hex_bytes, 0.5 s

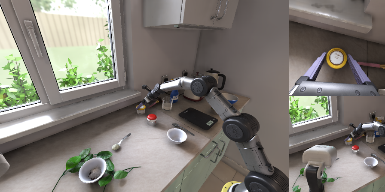R -25 469 791, -50 76 41, 63 0 77, 71. Camera 528, 0 44 90, 100 0 0

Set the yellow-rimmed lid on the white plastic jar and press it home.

7418008DC8008008003C7
